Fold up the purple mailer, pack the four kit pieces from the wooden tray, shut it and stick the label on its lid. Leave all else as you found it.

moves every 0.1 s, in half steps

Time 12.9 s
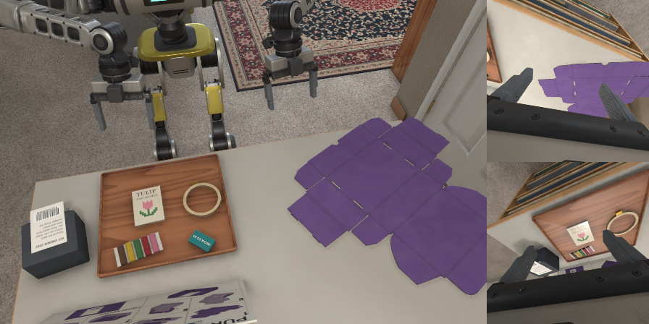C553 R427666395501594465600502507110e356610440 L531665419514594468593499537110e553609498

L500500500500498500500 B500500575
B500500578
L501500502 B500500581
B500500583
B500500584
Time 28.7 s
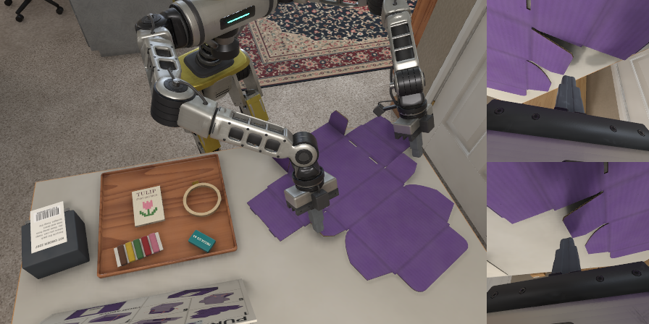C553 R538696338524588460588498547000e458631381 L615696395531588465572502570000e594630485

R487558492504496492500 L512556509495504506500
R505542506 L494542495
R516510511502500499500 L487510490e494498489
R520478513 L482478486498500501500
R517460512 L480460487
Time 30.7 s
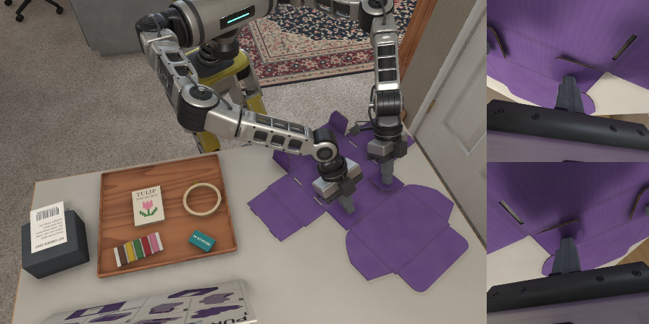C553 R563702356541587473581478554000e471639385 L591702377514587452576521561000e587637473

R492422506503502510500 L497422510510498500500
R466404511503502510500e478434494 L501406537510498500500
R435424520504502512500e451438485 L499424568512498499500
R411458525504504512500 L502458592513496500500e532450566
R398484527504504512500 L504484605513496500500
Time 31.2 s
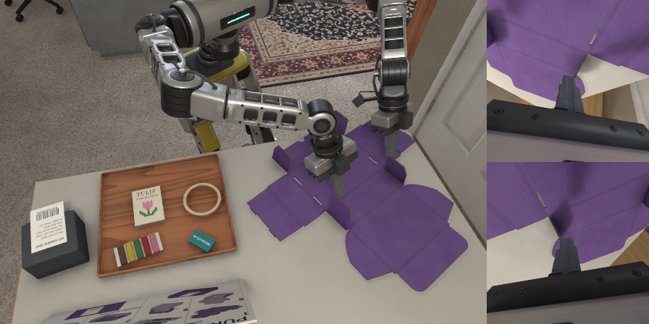C553 R551684360532591474584485552000e462625383 L591684390515591461575515564000e591624482

R389502516502504513500 L518502609514496499500
R390510501502504513500 L534510607513496498500
R393518478502504513500 L554518597512496499500
R397524463504502512500 L567524588513498500500
R400526455504502512500 L573526580514498499500
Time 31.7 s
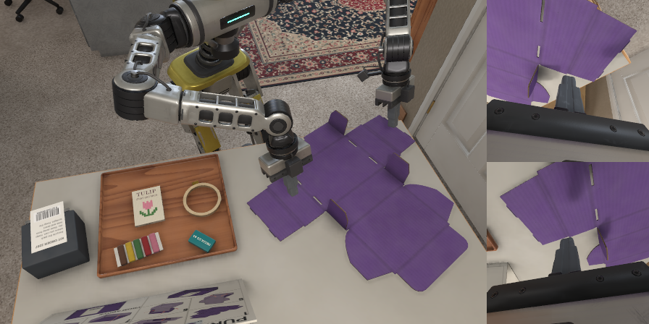C553 R523687358522594475587493549000e440624379 L601687416517594472573507568000e599623502

R405526454504504512500 L573526576513496500500
R413524455501504512500 L568524569512496499500
R424522463503502510500 L559522561510498500500e505506539
R453514478 L535512536
R484504492 L512504513502498499500
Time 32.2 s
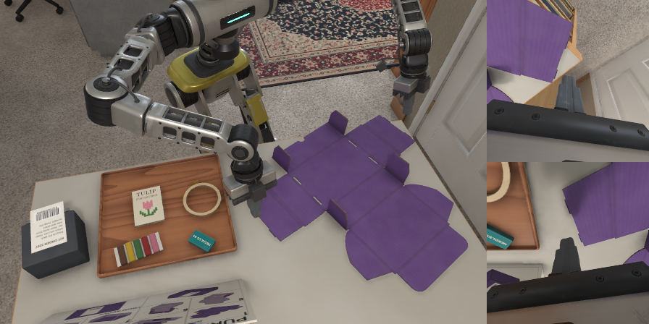C553 R502692348513597478588499548000e426627379 L617692433517597481572501570000e601626514

R500500500498500501500
L500500500
hold
R502504499 L499504498
R502528499e509502498 L499528498
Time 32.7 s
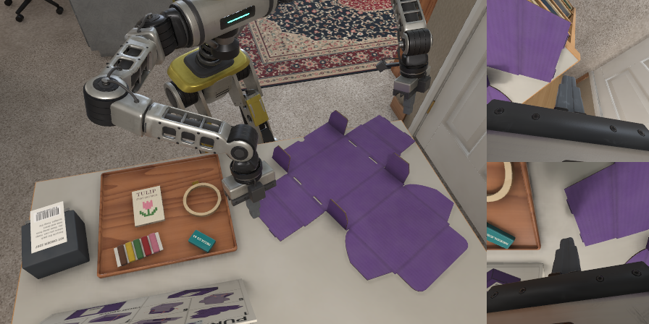C553 R502693348513597477588500548000e426627379 L617693433518596481571500570000e601626514

R503554500 L498554497
R504560499 L496564498
R503552500 L496552498
R504530502 L496530498
R506510505 L495510496
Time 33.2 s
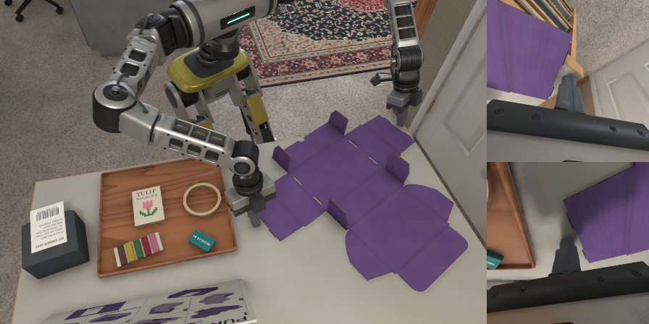C553 R503705348512597477588500547000e429631378 L616705432518596481571500570000e601631511

R513502510 L488504491
R518502514 L482502486
R516502511 L485502487
R508500504 L491500492
R508496504 L492496493
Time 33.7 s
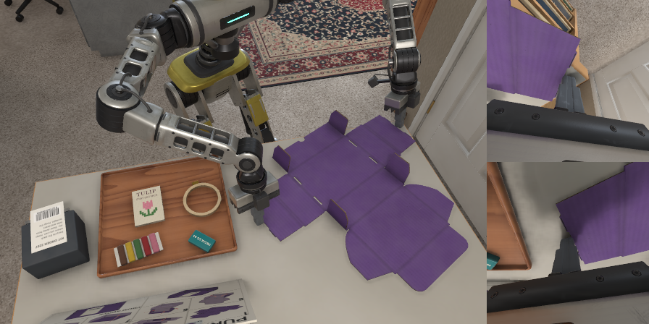C553 R505705350512596477588501547000e431631378 L614705431519596481571499570000e601630510

R508488504 L492488493
R510474507 L490474493
R513462510 L488464491
R519456515 L482458486
R525456519 L474456482
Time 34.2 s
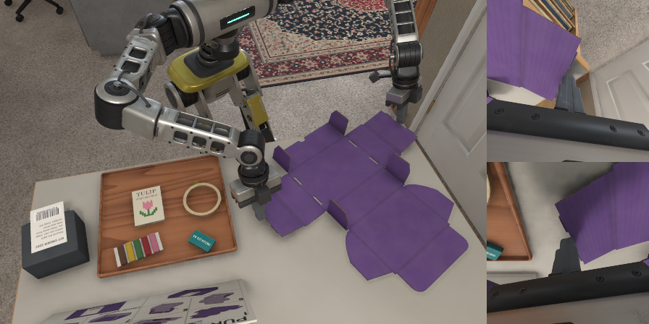C553 R506698351511597476588501547000e431628379 L613698430519596482571499571000e601628510

R529462521 L469462479
R531472521 L467472477e494480482
R529484521 L471484479
R517496512 L482496486498502504500
R485510487507496492500 L517512512494504509500
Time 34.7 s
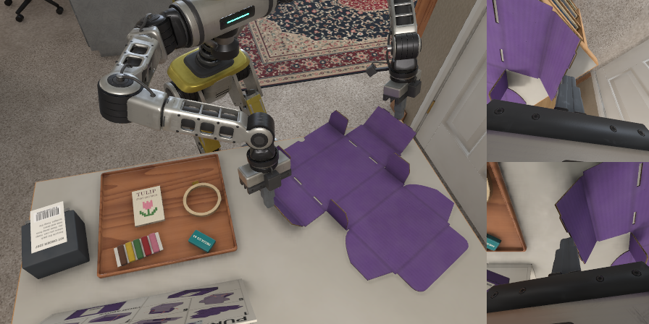C553 R511691354512596476588501547000e434625379 L608690426519596481571500570000e600624507

R452526464512494486500 L548528536491506514500
R452554464514494482500 L548554534487506520500
R475572481514494479500e461540502 L523572517486506521500
R504558502513494480500 L499558498486506518500
R521520514512496483500 L481520485488506517500
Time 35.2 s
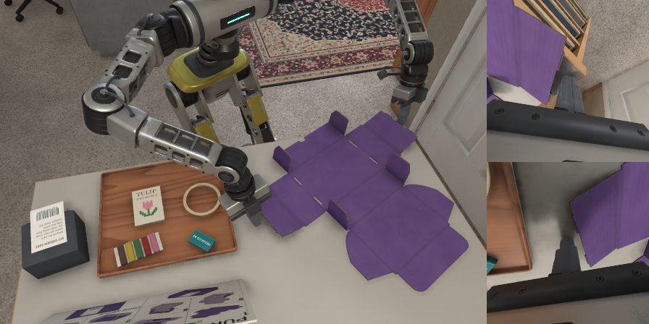C553 R504704349528595489584481551000e423634379 L615704431502595470573519565000e602633517

R526484521516494478500 L473484481483506521500
R526466518519490473500 L475466481481508525500
R531456521521490471500 L470456477479510529500
R535452526521490474500 L464452472481510527500
R539452528515492481500 L461454472486508521500
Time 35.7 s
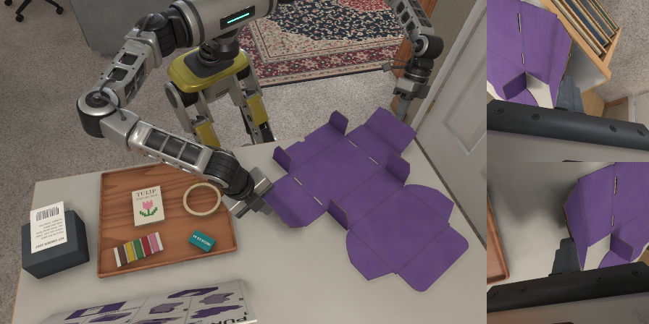C553 R511695354549587507573455551000e420636380 L608695426479587455571545555000e602636519

R539456528509496486500 L461454472491504514500
R540458530506498491500 L460456470493502510500
R541460531505498494500 L459460469495502506500e499484483
R544464532 L456466468e499480478
R545470533498500501500 L456472468502500499500e497476472
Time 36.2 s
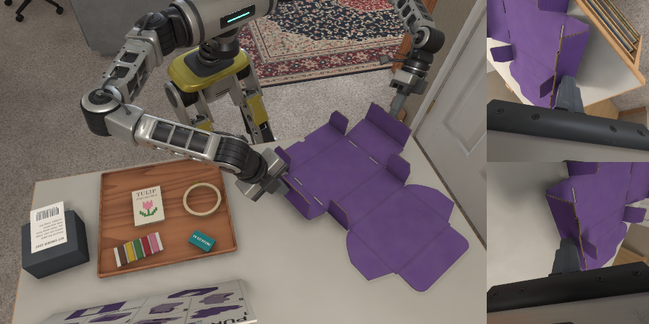C553 R522684362555582514568446550000e424634379 L598684418471582451568554550000e602633516

R545476533496502505500e538474497 L455476467504498495500e496478468
R545478533495502506500 L455478467505498494500
R545484533493504510500 L455484467507496490500
R543492533491506514500 L456492468509496486500
R543498533488506517500 L456496468512494483500
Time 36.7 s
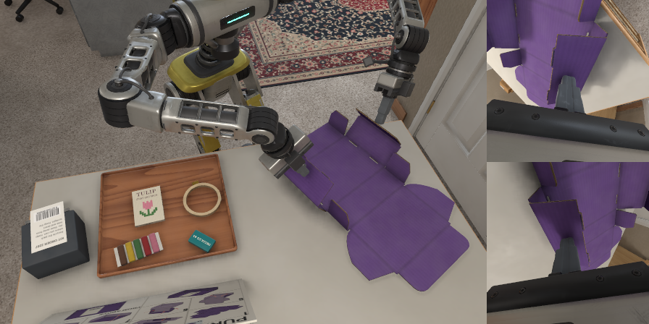C553 R534679371549587507573455551000e436627379 L585679409479587455571545555000e600626506

R541502531488504517500 L457502470512494483500
R540506530488506517500 L460506470512494483500
R534504525488506517500 L466506475512494483500
R513478508487504515500 L488478491512496486500
R490450490488504514500 L510448507510496487500e484458492
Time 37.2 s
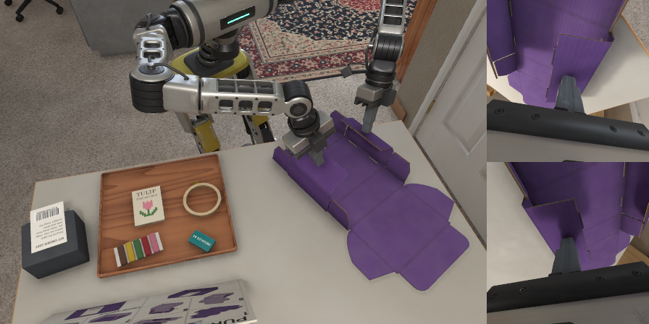C553 R542678377534594494581473552000e451619381 L577678403495594465573527563000e595619492

R479432486491504512500 L519432515509496486500
R484438489491504512540 L517436519509492488500
R513470500493500510540 L503462530510470500500
R544506515497498510540e559492518 L486490541510446510540
R557530519497496510540e571502521 L475506547511434514540
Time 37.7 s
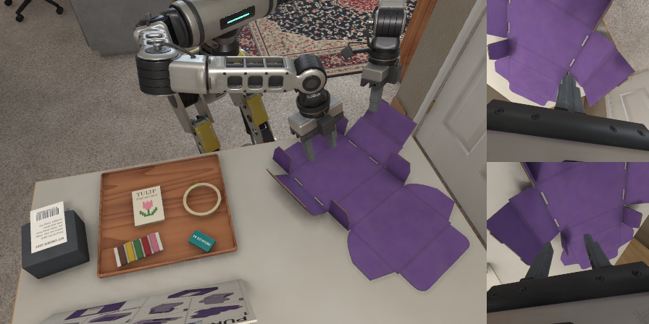C553 R543667376524596488584485552053e458612385 L578666410505597474558518580009e592609494

R553536517496494508540 L474510548511432514540
R548542516495494506520 L472516546511434514540
R541548514496496505500 L474526542511434514540e496488508
R527558509498496507500 L478534537511434514531
R510562503498496507500 L482540529511434514500
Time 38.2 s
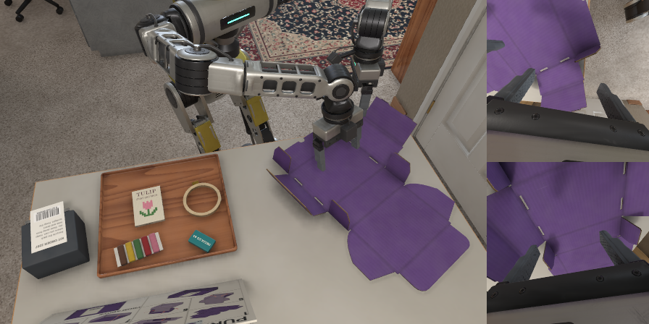C553 R555680380518597486583493556101e473618390 L572671422504599487499513599110e591606497

R502564499496496505500 L486546521511434514500
R500562500496496505500 L487548515508436514500
R500558500498494507500 L490546513507440512500
R500552500498496507500 L491538512508448511500e501506492
R500534500 L495522506506470508500
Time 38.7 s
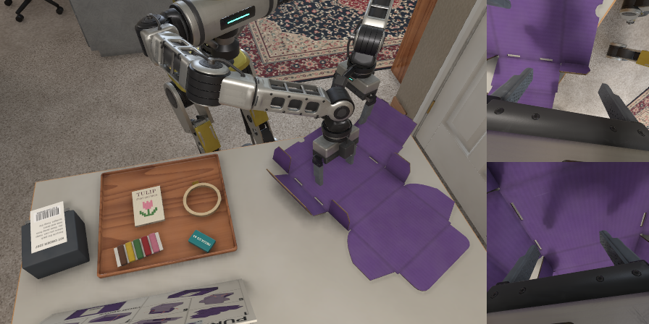C553 R555696380513598484581499559101e478626390 L568683426497600496445501583109e592609494

L498508501501490502500
hold
hold
R500522500500498500500 L499522498500500500500
R500544497500496500500 L499546498
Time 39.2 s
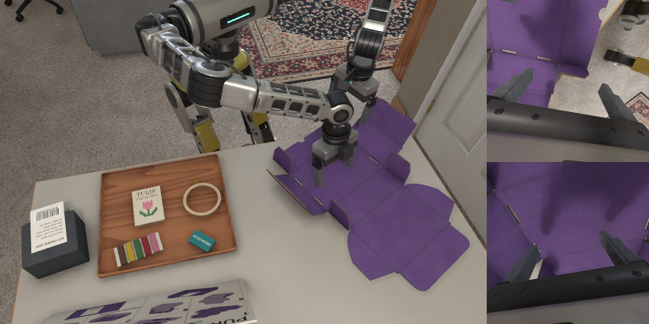C553 R555699380513598483580500560101e478627390 L568686426496600497441500580109e592610494

R500550497 L499556498
R502536499 L500550497500498500500
R501518502 L502542496
L507534490
L510506487
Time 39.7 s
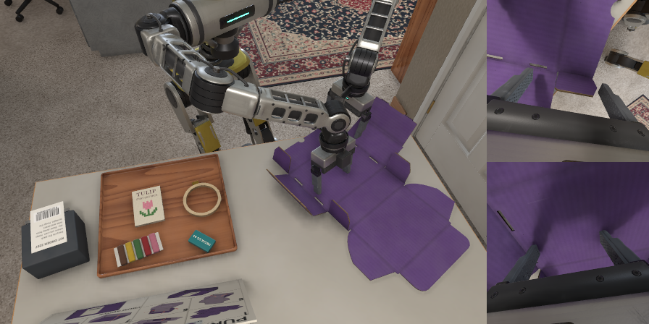C553 R555704380513598483580500561101e479631390 L568698425496600497440500580109e593616490

L512476486
L514464482
L516464478
L521468474
L523472470500500500500
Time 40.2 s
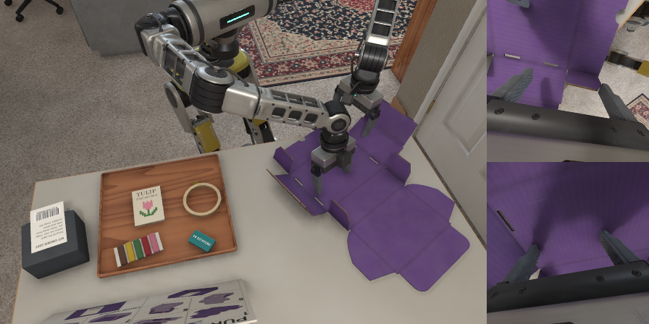C553 R555704380513598483580500560101e479631390 L572690421496600497440500580110e592614489

L525482466501498502500e488496481
L528488464501498502500
L531492461500500500500
L530496460
L533500457492500493500
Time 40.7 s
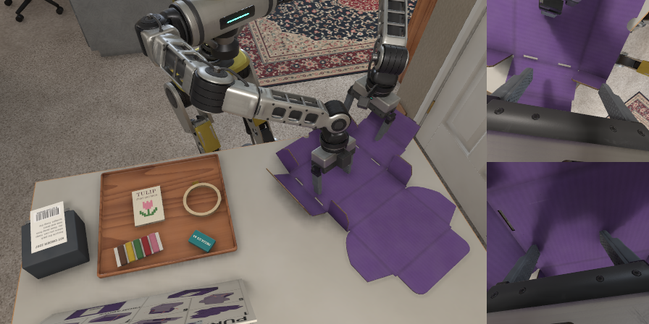C553 R556704380513598483580500560101e479631390 L578685413493600500440496580110e589615483

L535504456486500488500
L533510457482500486500
L530518460482500486500
L526526468487500490500
L522532476
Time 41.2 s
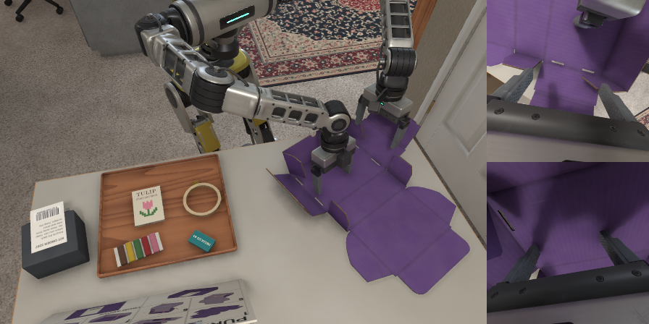C553 R556704380513598483580500560101e479631390 L585683403501599489440510579109e587616480

L513532485496500495500
L508522494
L505494496
L510468490
L524462469
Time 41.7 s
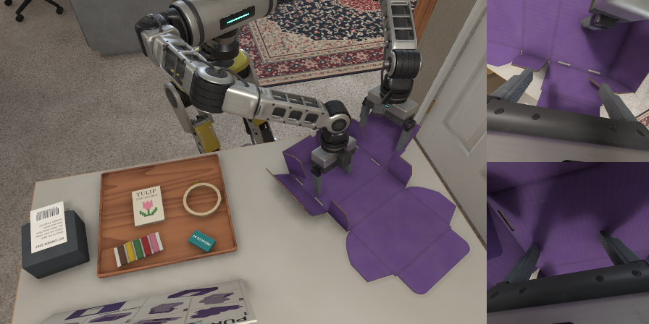C553 R556704380513598483580500560101e479631390 L587681400503599488440511579109e586616478

L538478454
L544500446
L543514447
L529534463
L517544479
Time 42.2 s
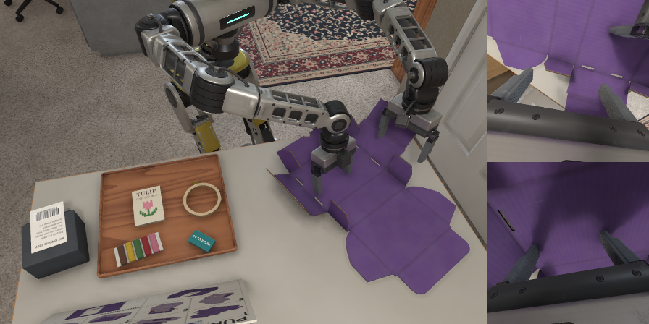C553 R556704380513598483580500560101e479631390 L596681389503599487440512579109e578623466

L508532491
hold
hold
hold
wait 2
L503504498
